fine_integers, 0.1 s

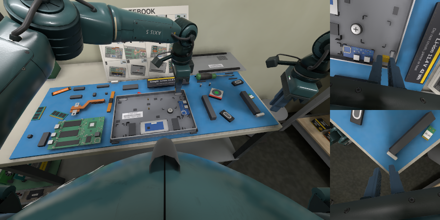R 398 -372 98, 0 0 -100, 92 -39 0, 17. L 514 -53 73, 0 1 -100, 99 12 0, 13. Base. Head 0 52. Camera 105 0 442, 62 0 -78, 0 -100 0
39761,-37219,9844,-26175,-17325,19,1734,51400,-5280,7289,-20809,-23463,-71,1283,0,0,0,-16,8989

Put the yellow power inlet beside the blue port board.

39765,-37207,9850,-26171,-17323,12,1734,50796,-7478,6589,-20616,-23653,-68,0,1,9,3,-21,8984
